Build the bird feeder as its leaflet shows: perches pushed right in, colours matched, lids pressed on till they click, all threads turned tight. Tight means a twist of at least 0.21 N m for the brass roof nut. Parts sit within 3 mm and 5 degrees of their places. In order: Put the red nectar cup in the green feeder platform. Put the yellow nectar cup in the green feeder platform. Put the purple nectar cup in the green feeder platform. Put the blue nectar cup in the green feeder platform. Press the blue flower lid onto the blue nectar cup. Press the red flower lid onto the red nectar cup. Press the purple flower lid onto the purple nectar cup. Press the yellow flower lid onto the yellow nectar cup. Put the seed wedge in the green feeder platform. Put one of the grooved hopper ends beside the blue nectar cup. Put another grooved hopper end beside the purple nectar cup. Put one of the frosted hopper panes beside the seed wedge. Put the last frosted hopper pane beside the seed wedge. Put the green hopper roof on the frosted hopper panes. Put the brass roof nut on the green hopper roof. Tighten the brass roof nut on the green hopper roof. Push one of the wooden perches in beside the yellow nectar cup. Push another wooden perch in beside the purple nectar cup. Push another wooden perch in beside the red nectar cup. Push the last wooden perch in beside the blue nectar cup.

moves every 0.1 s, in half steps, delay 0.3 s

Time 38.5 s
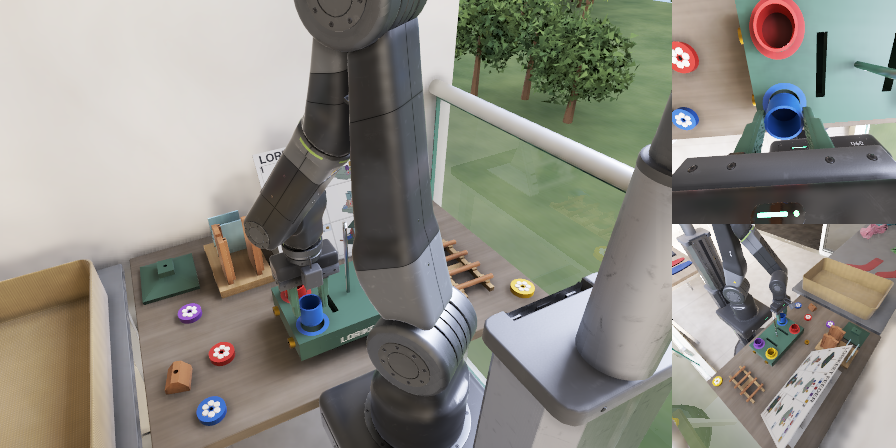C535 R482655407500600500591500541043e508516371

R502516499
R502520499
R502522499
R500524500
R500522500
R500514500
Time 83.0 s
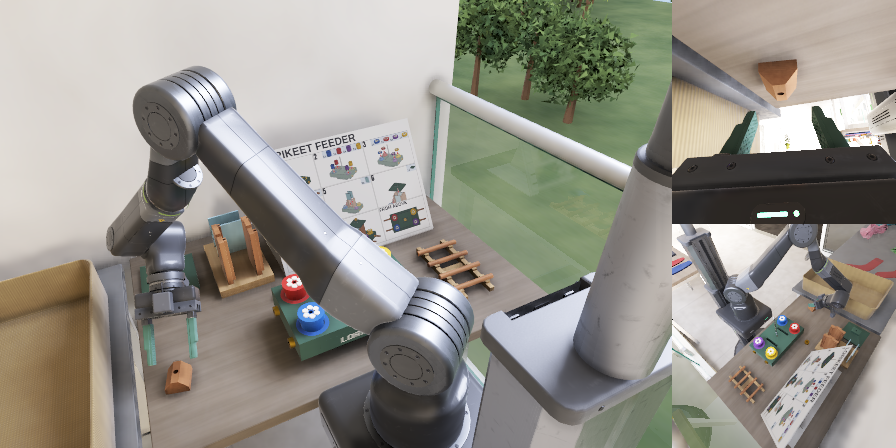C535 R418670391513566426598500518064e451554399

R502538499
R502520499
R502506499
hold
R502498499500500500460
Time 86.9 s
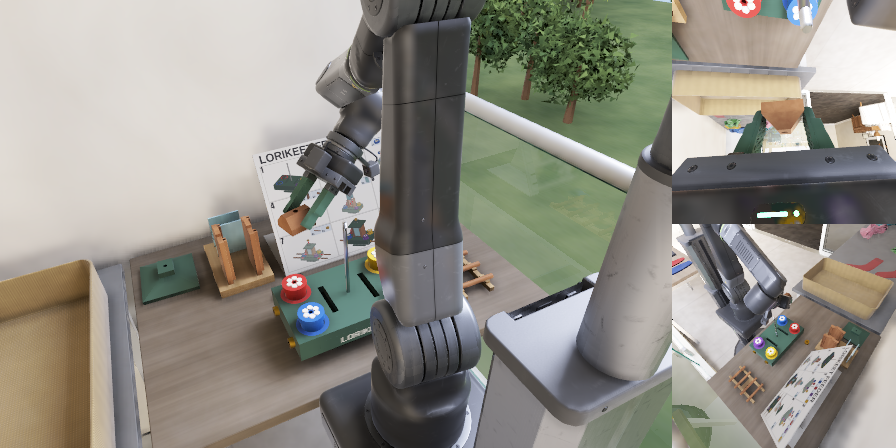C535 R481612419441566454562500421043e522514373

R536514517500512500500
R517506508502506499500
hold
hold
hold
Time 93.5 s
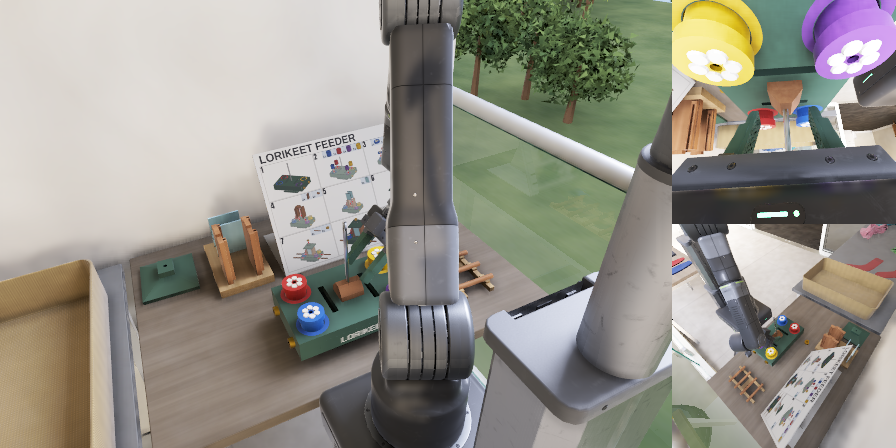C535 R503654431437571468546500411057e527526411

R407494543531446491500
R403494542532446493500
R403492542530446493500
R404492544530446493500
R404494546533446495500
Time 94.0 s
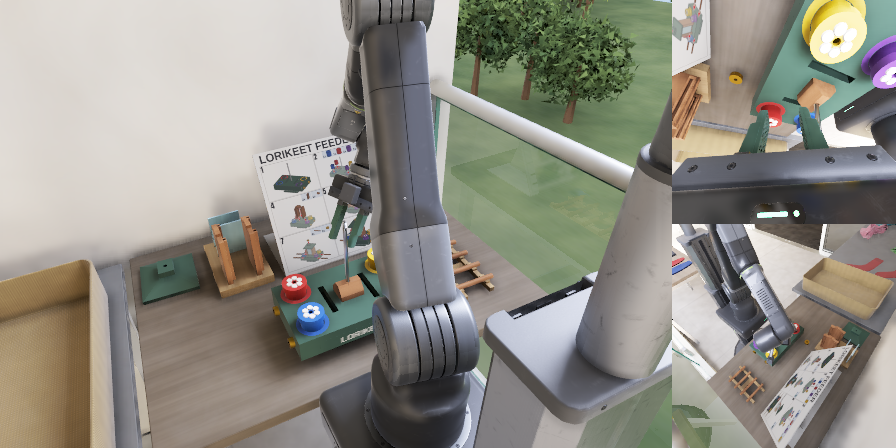C535 R494645446466586461583508445035e514525407

R404492546533446495500
R404492546530446493500
R403492547530448493500
R408492545529450496500
R419492540527454497500
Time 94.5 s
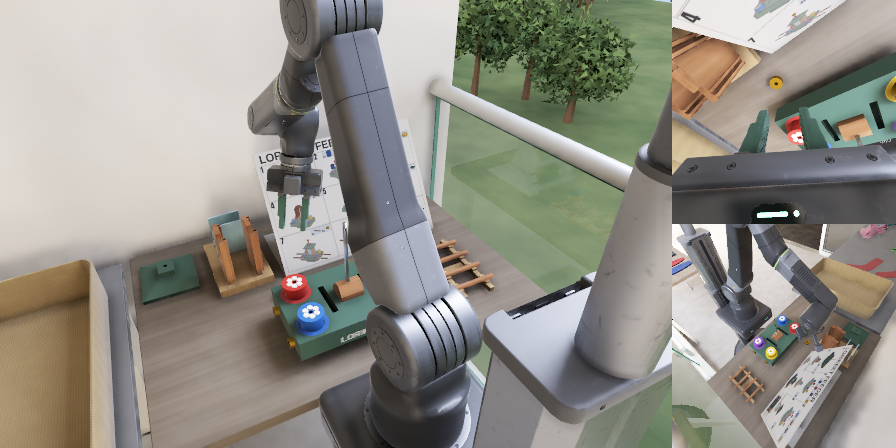C535 R470644457487596474599511491035e498527405

R443494529520468496500
R464494518513480499500
R486496508506490499500
R499498503
hold
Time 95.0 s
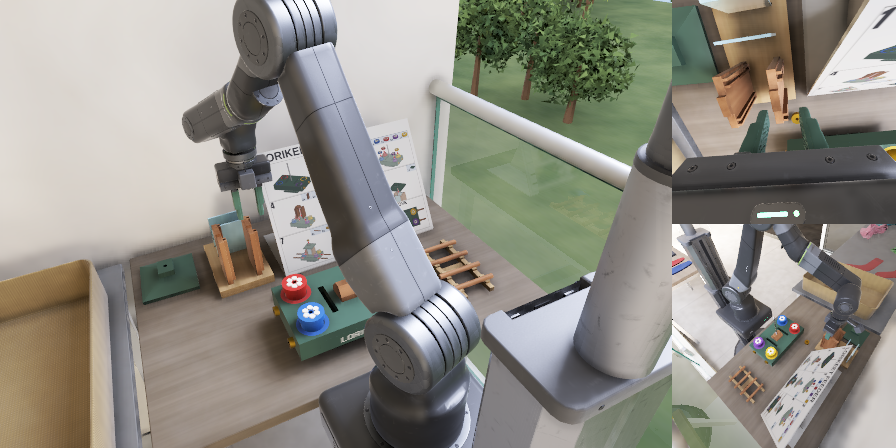C535 R445642469500600497592501539035e485532404

hold
hold
hold
R504498498
R505498498
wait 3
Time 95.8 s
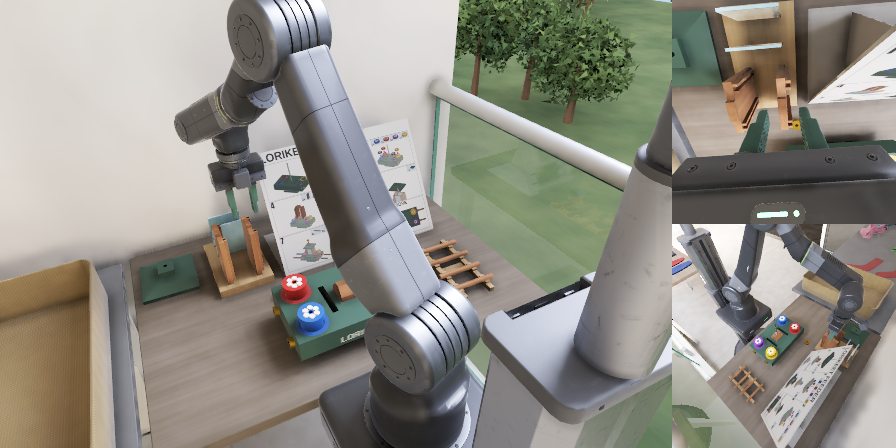C535 R443642471500600500590500543035e484532404

R501504497
R498514496500502500500
R498530496
R499544498500502500500
R501544497
R501534497
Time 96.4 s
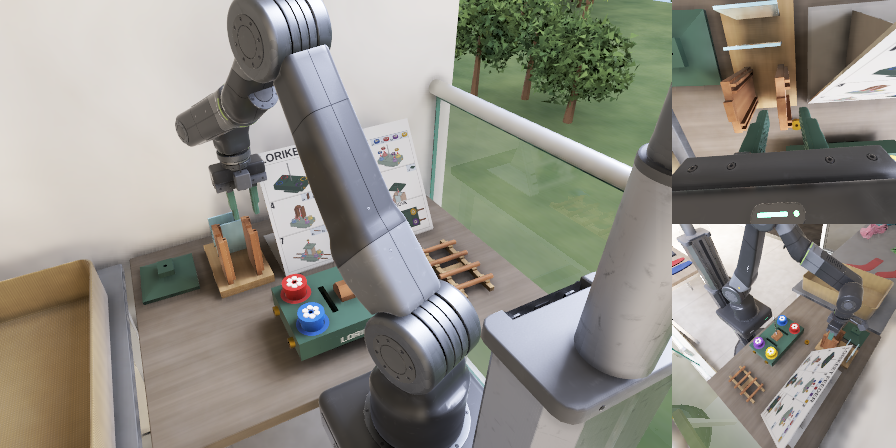C535 R443642470500600500590500543035e483533405

R502518499
hold
hold
R501498497501500502464
hold
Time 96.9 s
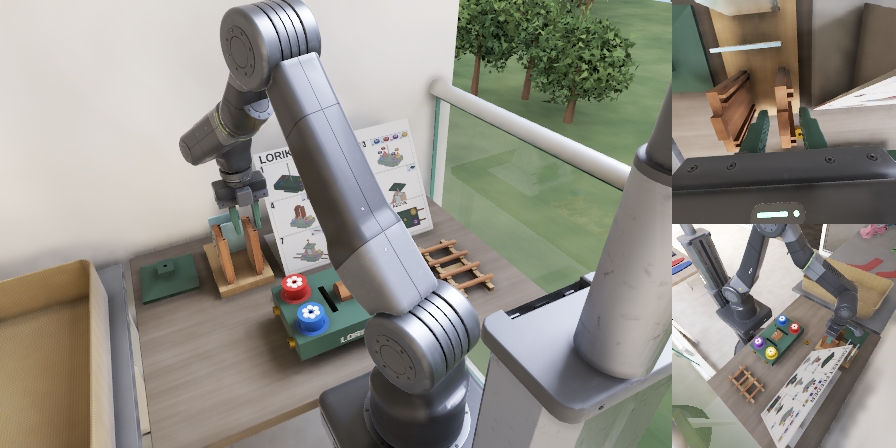C535 R443653470501600500591500542035e480536408

R502498499500500500500
hold
hold
hold
hold
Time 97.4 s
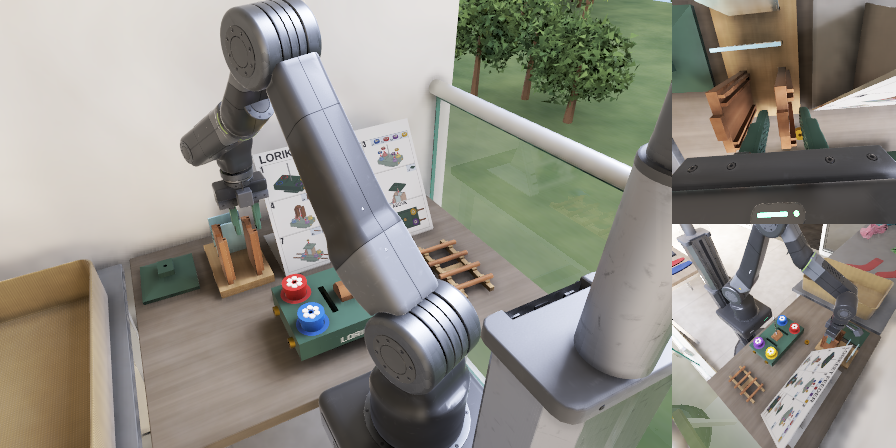C535 R443653470500600500591500542030e480536408

hold
R502476499
R503450497
R515428485
R528418470
R544418457
R553426446
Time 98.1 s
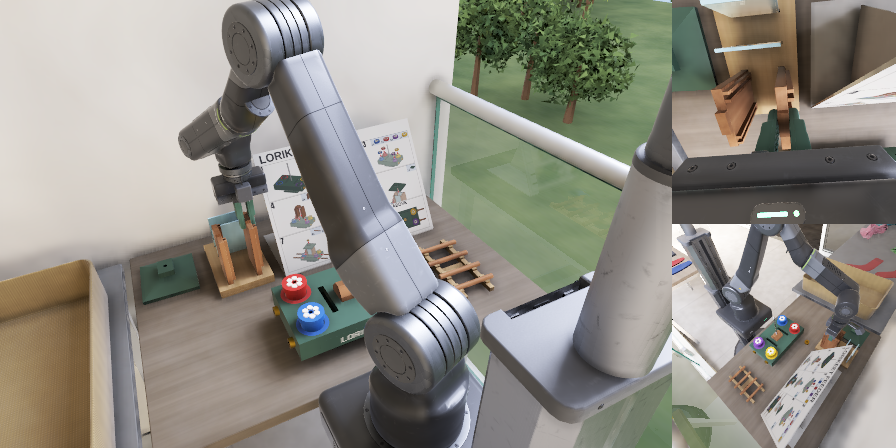C535 R443648470500600500591500542011e482534406

R558432442
R559438441
R564450437
R567460434
R570472430
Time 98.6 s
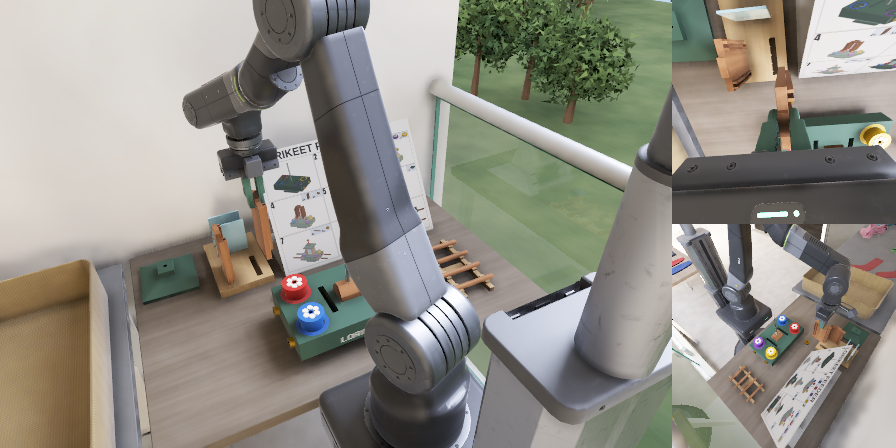C535 R454628459500600500591500542011e497522391

R571482428
R572492425
R575498426
R572506429
R562516438
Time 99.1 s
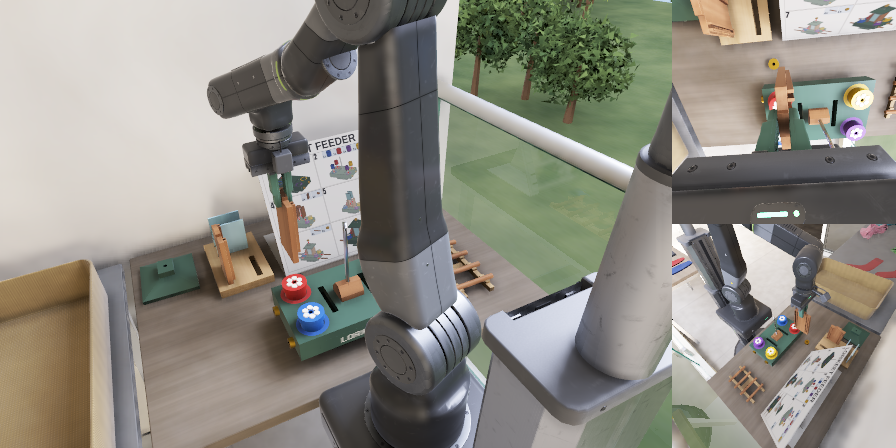C535 R472618441500600500591500542011e515515372

R541542458
R519562479
R506554493
R500530500
hold
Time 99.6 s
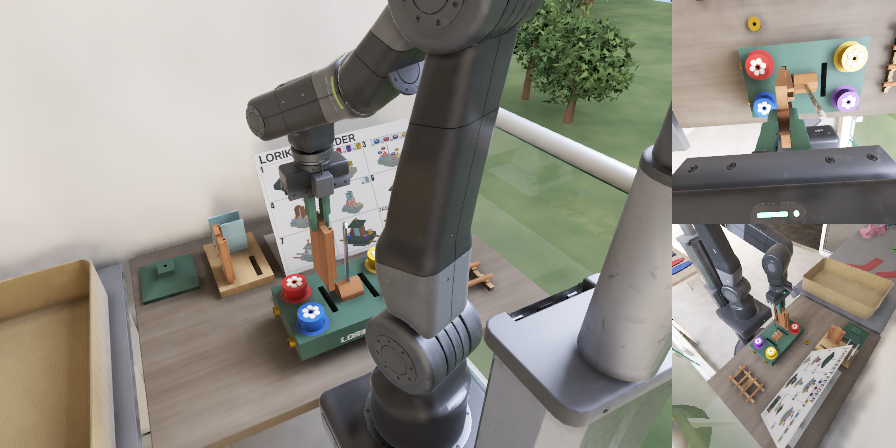C535 R489623424500600500591500542011e528514357

R500502500
hold
hold
hold
hold
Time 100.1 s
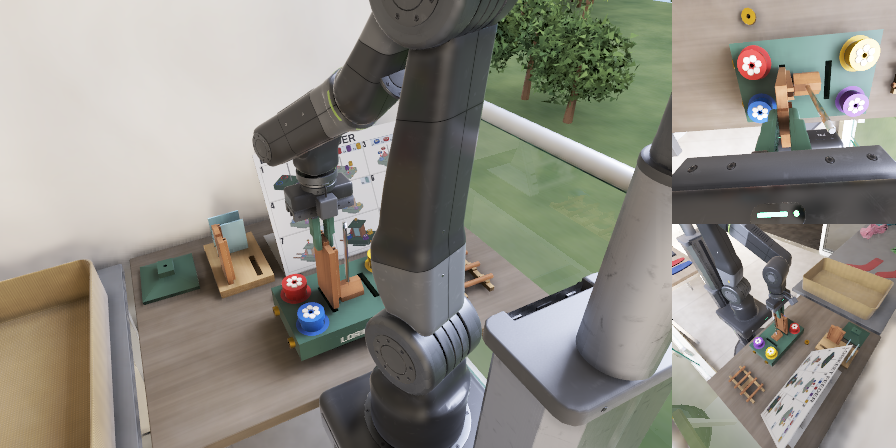C535 R489631423500600500591500542011e525514361

hold
R499500503
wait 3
R498506501
R498514501
R498520501
R500522500
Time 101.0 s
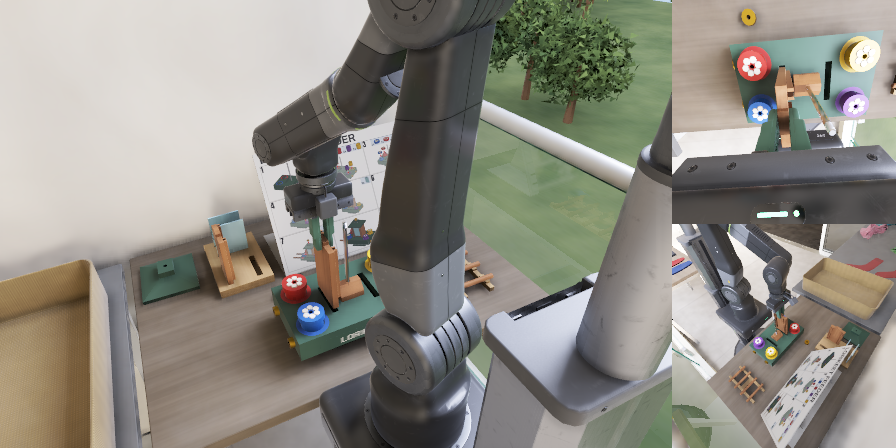C535 R489631423500600500591500542011e525514361

R502514499
hold
hold
hold
R500510500
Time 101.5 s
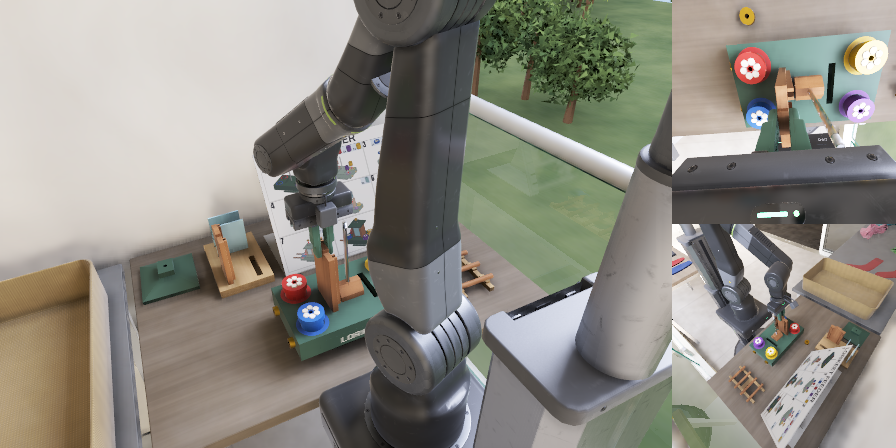C535 R489635424500600500591500542011e522514364

R500518500
hold
R499504498
hold
R500504500
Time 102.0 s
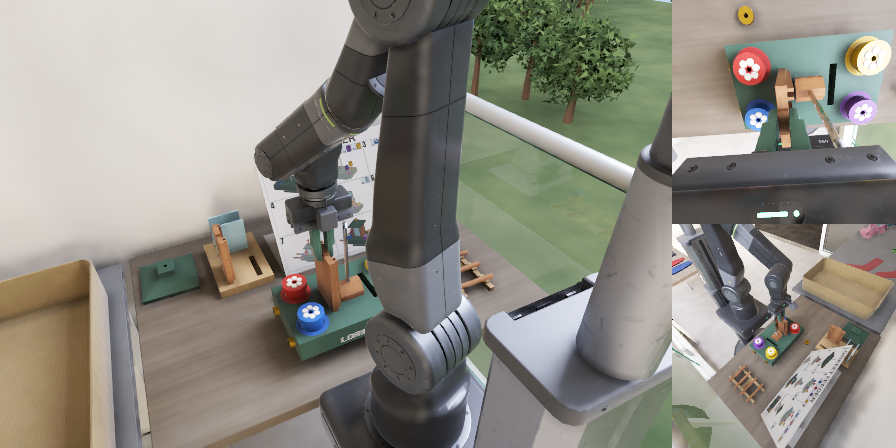C535 R489637424500600500591500542012e521514366

R500504500498502501517
R500502500
R499500498500500500500
hold
hold
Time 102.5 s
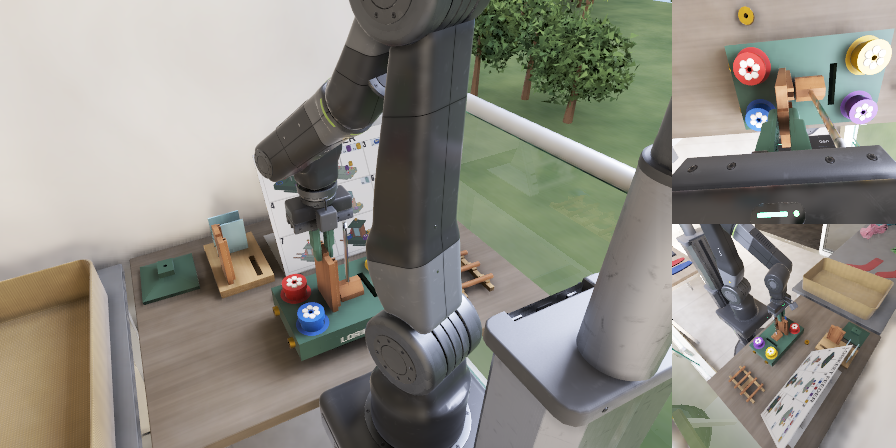C535 R489637423500600500591500541011e521514366

hold
hold
hold
hold
hold
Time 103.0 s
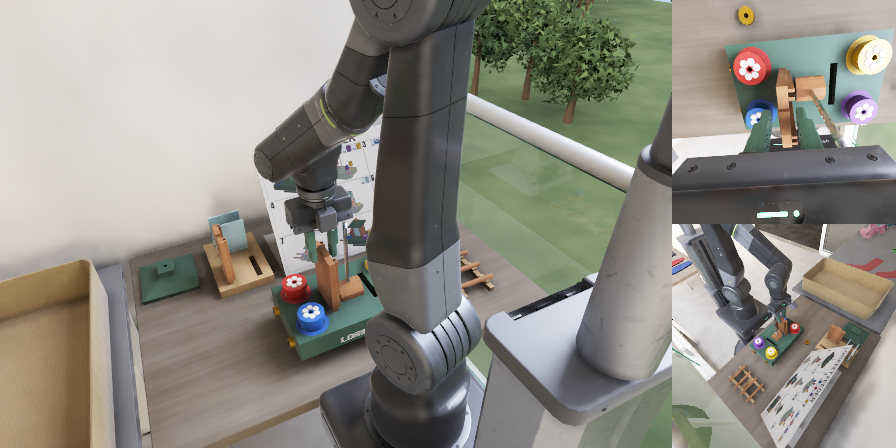C535 R489637423500600500591500542029e521514365

R500482500
R500464504500498500540
R489460525500484500540
R474468551500466500540
R459484575500452500540
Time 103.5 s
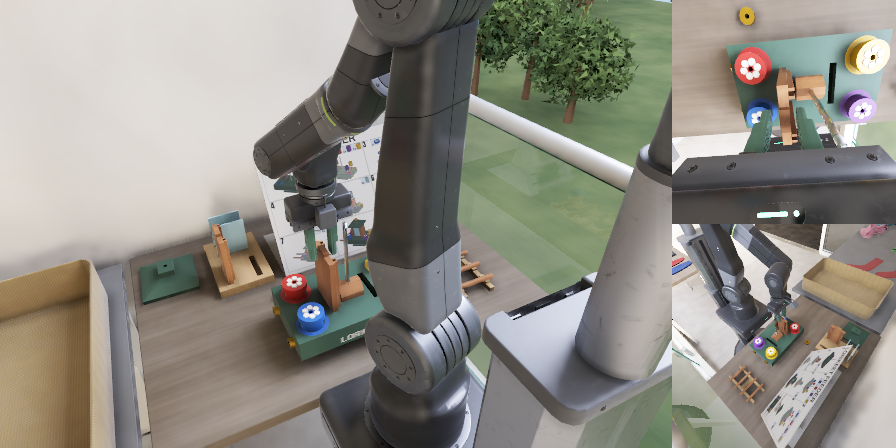C535 R489635423500600500591500542028e522514365

R447498584500442500540
R435510576500438500540
R422514562500438500532
R412520549500438500500
R405522542503438501500
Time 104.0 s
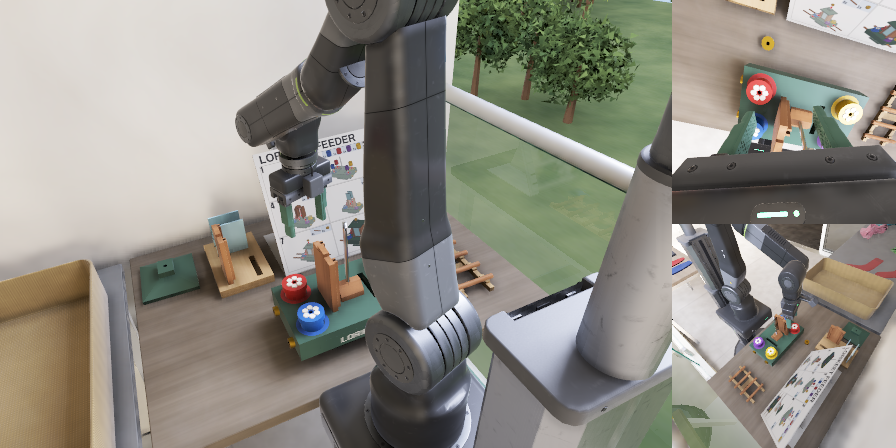C535 R479630440500600500568500573078e515515373

R402524536503438501500
R402524536501438502500
R402524536500438500500
R402524536501440502500
R410522533501442502500
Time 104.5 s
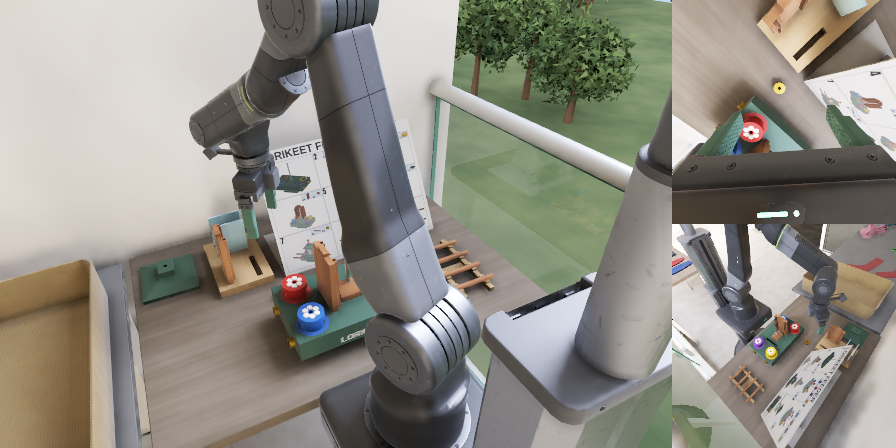C535 R457635452500600500522500598100e497521389

R421518530501448502500
R442512523501464502500
R466508513501478502500
R485502505501490502500
hold
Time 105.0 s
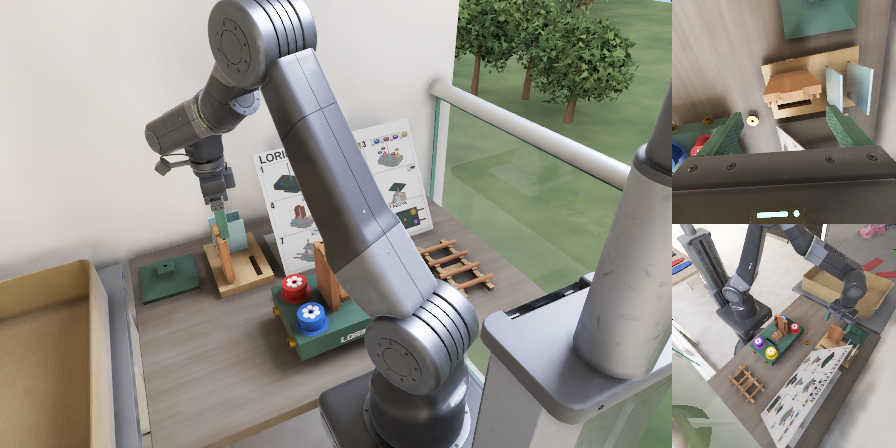C535 R430642462500600500464500593100e479532400

hold
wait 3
R504498498
R505498498
hold
hold
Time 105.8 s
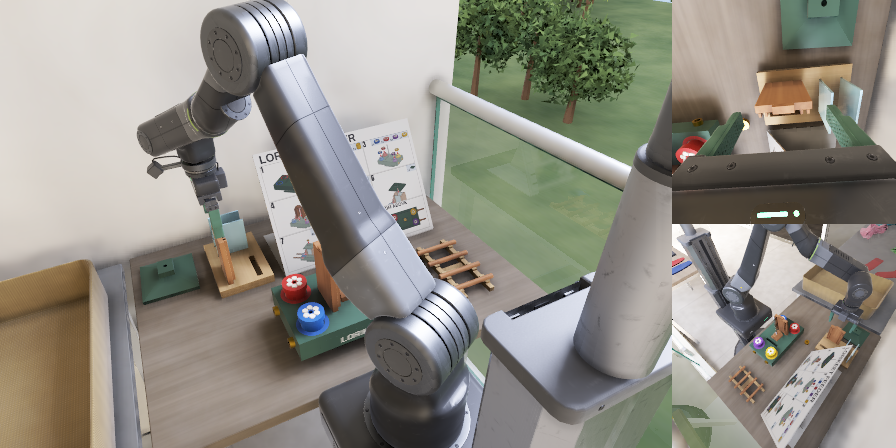C535 R426642463500600500458500591100e476535401

R502498499
hold
R502506499
R502514499
R502530499
R502544499
R502546499
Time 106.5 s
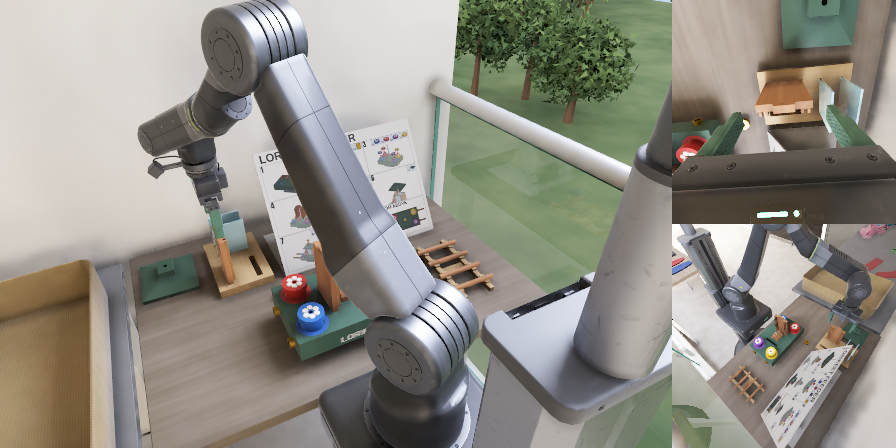C535 R427643463500600500458500591100e476535401

R501534497
R503518497
hold
hold
R502498499500498500460
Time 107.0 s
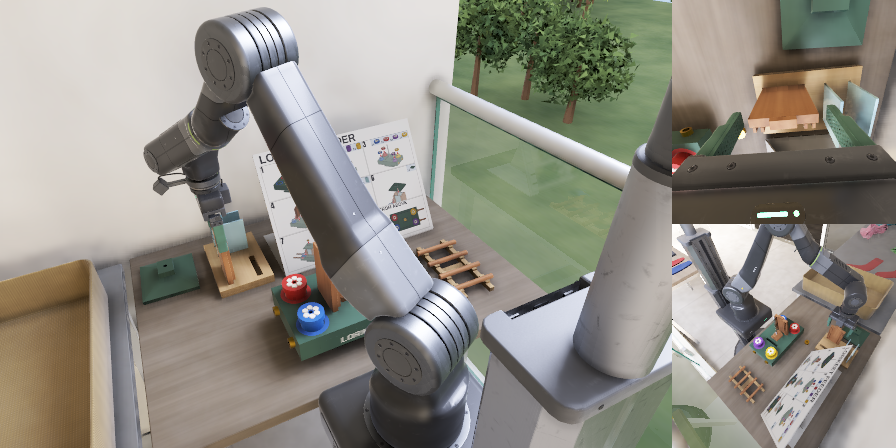C535 R427653463500600500458500591100e472538404

R502498499500498500460
R502498499500500500460
hold
R502498499500500500460
R502498499500500500460
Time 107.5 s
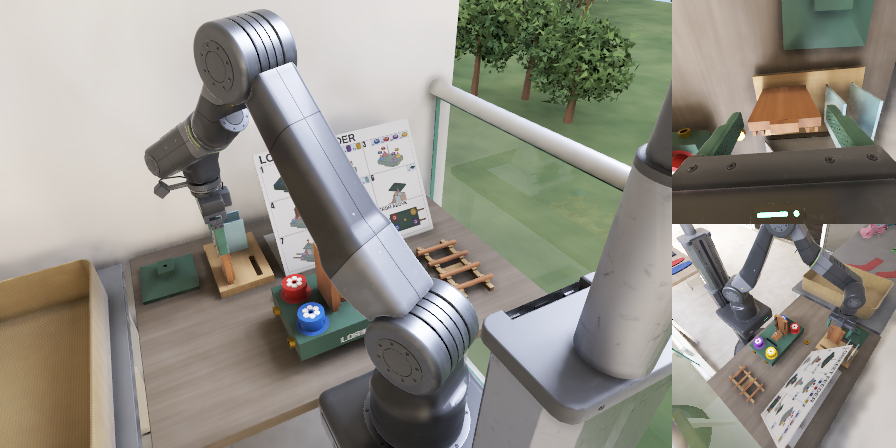C535 R427654463500600500458500591100e472539404

R502498499500500500490
R502498499501500502490
R502498499501500502490
R502498499500500500500
hold
hold
